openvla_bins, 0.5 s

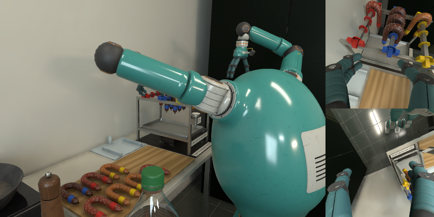R 415 -184 1234, -2 97 23, -83 11 -54, 126, tips 0 -75 146, 12 74 147, -12 74 147. L -52 -79 1157, 28 55 79, 92 6 -37, 82, tips 0 50 146, 12 -49 147, -12 -49 147. Base. Camera 504, 1 -97 -23

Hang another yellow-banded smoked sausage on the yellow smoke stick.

128 128 128 128 128 128 255 128 128 128 128 128 128 128 128 128 98 164 100 73 88 106 165 128 128 128 128 128 128 128 128 128 128 128 128
